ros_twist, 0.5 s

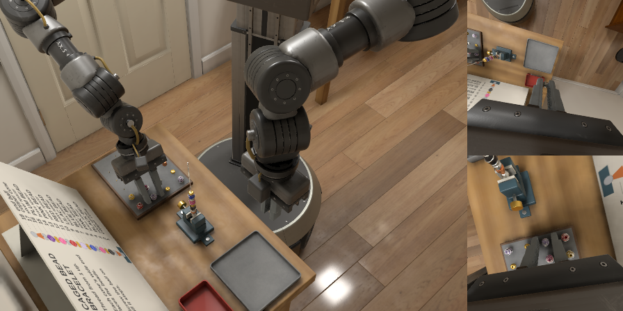R 532 -35 32, 19 36 -91, 88 -47 0, 25. L 610 281 277, 0 -1 -100, 40 92 0, 11. Base. Camera 1091 430 1045, -57 -26 -78, -41 91 0

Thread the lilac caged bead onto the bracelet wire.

right_twist: {linear: {x: -0.001, y: 0.000, z: -0.006}, angular: {x: 0.00, y: 0.00, z: 0.00}}
right_gripper: {position: 0.010}
left_twist: {linear: {x: 0.000, y: 0.000, z: 0.000}, angular: {x: 0.00, y: 0.00, z: 0.00}}
left_gripper: {position: 0.000}
cmd_vel: {linear: {x: 0.000, y: 0.000}, angular: {z: 0.000}}
